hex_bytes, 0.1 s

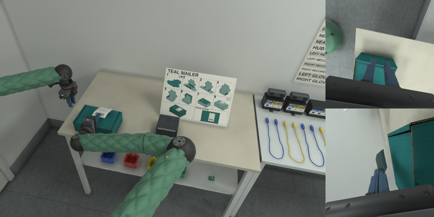R -306 952 927, 22 11 97, -2 99 -11, 0. L -471 950 1017, 0 100 -1, 23 1 97, 22. Base. Camera 1891, 3 69 72, 100 -5 0

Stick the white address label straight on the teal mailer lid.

7D985F81A800800800FF576C815803800800800CC9800800800
